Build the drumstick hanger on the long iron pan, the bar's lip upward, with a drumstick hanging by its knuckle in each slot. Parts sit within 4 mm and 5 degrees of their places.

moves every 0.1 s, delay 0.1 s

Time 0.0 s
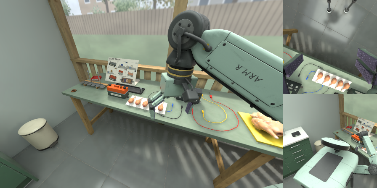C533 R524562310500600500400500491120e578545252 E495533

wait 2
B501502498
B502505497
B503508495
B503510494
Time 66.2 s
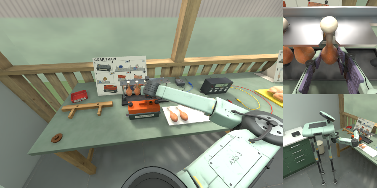C540 R506609385491564576599501511040e584566284 E518540

hold
R500501500500500501510
R500501500500500501507
R500500500
hold
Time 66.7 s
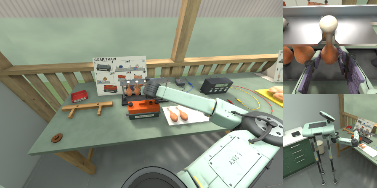C540 R506609385490564576599502511047e584567284 E518540

R500498499499500499500
R501493492496500499500
R502486484492500499500
R504480478489500499500
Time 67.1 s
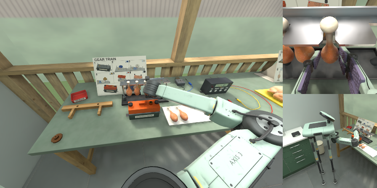C540 R506607384491566574599502511047e584565283 E518540

R504478475487500499500
R507481478488500498500
R513485484489500498506
R523486485487500497500
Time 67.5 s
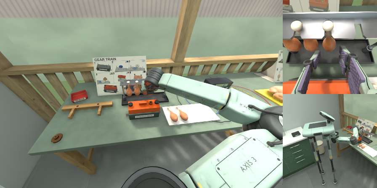C540 R508599374493578562599501510047e583555279 E518540

R534485482484500497500
R541486479483500496500
R548488477482500496500
R551492476482500496500
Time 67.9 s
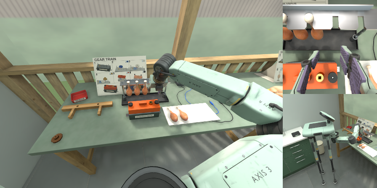C540 R524592365497591541599499510053e584549270 E518540

R551497476483500496500
R551503475482500495500
R550509474482500495500
R544518475483500495500
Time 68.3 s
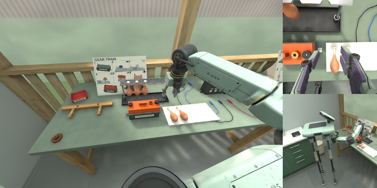C540 R546591354503599517599496511053e585548264 E518540

R538524476484501495500
R529528480486501496500
R521529484488500497500
R514523489491500497500
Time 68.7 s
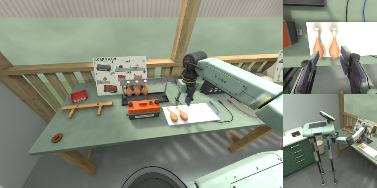C540 R560600345507600497599493511053e586549263 E518540

R509516493494500498500
R504507496497500499500
hold
hold
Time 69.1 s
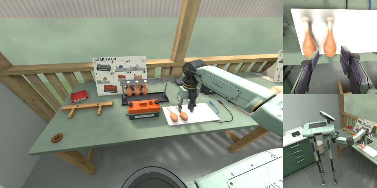C540 R564608341510599487599492512053e587551264 E518540

hold
R500506500495500499500
R501513500490500498500
R501518499486501498500
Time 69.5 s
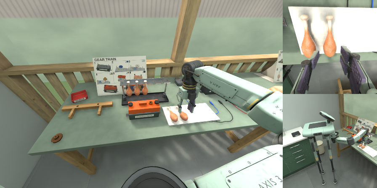C540 R564610341511597480599491513053e586551268 E518540

R502519499484501498500
R502519499483501498500
R501517499485501497500e489504529
R501513499488501498500e489499523
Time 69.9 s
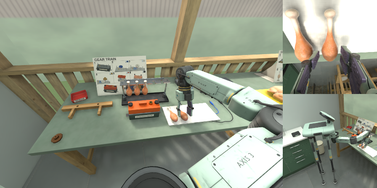C540 R565618341513590459599492513053e583554278 E518540

R501508499492500499500e491497515
R501504500496500499500
hold
hold
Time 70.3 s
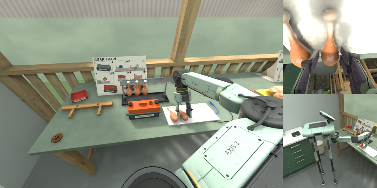C540 R565621341514585449599491513053e579554285 E518540

R500500500500500500477
hold
hold
hold
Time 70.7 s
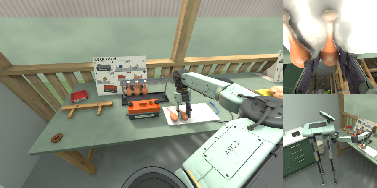C540 R565621341514585449599491513043e579554286 E518540

hold
hold
R500499500501500500500
R500492500505499501500
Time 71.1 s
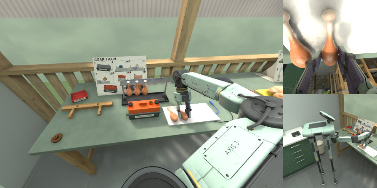C540 R565621341514585449599491513040e579554286 E518540

R500484501509499501500
R498477502513498502500
R496473505516497503500
R494472508517495504500
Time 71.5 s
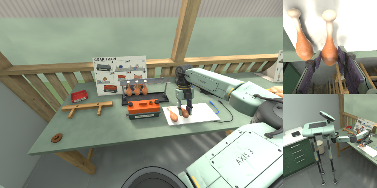C540 R565613342514592464599491515040e581549279 E518540

R492473510517494505500
R491476510516493505500
R490478510516493505500
R487480511516494505500
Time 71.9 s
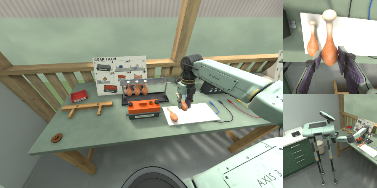C540 R561602346510599490597493522040e583545267 E518540

R485482511516494505500e509513485
R484485512516493506500e513525488
R483487512516493507500e511523489
R481490512515494507500e508517489
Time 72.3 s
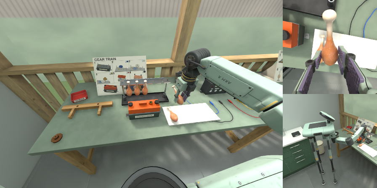C540 R554594351501599515595494530040e587550260 E518540

R480493512516493507500e508520489
R480496512516493507500
R479498512516493508500
R479499512515493508500
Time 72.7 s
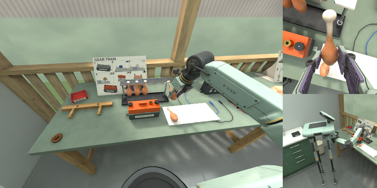C540 R546592356489592537592496539040e590558256 E518540

R478502512515493509500
R479504512515494509500
R480505512515494509500
R481505513514493509500
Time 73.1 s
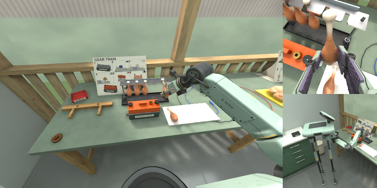C540 R536593362473579555588497547040e593572253 E518540

R481506513514493510500
R482508513514493511500
R484508513514494510500
R486507514513494510500
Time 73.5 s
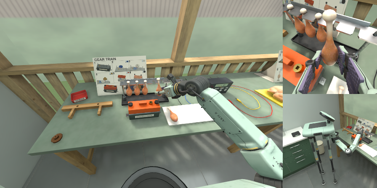C540 R528596367456561566583499556040e593589252 E518540

R487507513513494510500
R491506510510495508500
R495504507507497506500
R497502504
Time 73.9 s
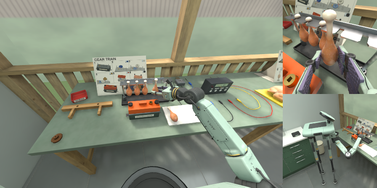C540 R524598373444543571578500562040e590607252 E518540

hold
hold
hold
R499506507
